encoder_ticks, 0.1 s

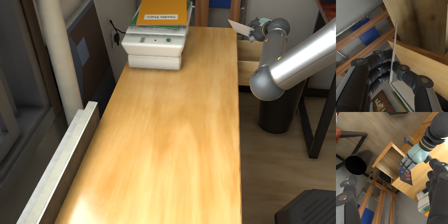R joints 133 16 -122 89 -73 40 68, 557 -103 1159, 0 0 -100, 0 100 0, 126, tips 0 -75 145, 23 74 147, 0 74 147, -23 74 147. L joints 34 25 -62 99 3 -44 7, 657 -29 905, 80 -39 -46, -3 73 -68, 0, tips 0 7 144, 23 -6 146, 0 -6 146, -23 -6 146. Torso joints 762. Camera -222 1063 1571, 63 -46 -63, -60 -80 -2
3556,2226,665,3066,1219,2507,2826,126,0,-75,145,23,74,147,0,74,147,-23,74,147,2431,2336,1337,3174,2085,1549,2130,0,0,7,144,23,-6,146,0,-6,146,-23,-6,146,762

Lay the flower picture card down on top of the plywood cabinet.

3556,2226,665,3066,1219,2507,2826,126,0,-75,145,23,74,147,0,74,147,-23,74,147,2367,2356,1302,3215,2314,1590,2079,0,0,-14,132,23,9,139,0,5,141,-23,7,140,762
